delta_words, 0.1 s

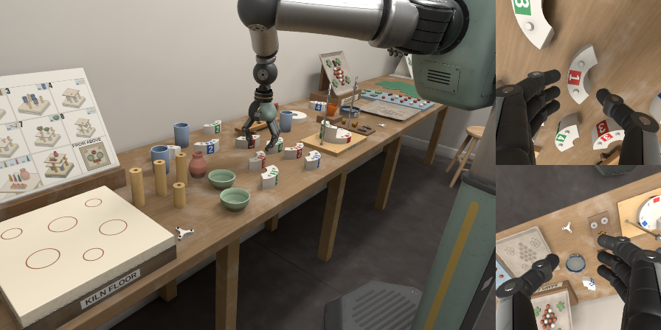R 647 184 1517, 0 100 0, -84 0 -55, 49, tips 0 -35 144, 23 33 146, 0 33 146, -23 33 146. L 62 447 1100, -1 100 -1, -95 0 31, 47, tips 0 33 145, 23 -31 146, 0 -31 146, -23 -32 146. Base. Camera 536, 2 44 90, 100 -5 0

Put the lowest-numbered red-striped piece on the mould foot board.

R near 1 tipaway 0 open 1t500500500i500501500m500501500r500501500 L right 2 down 7 open 1t500500500i500500500m500500500r500500500 B500500500
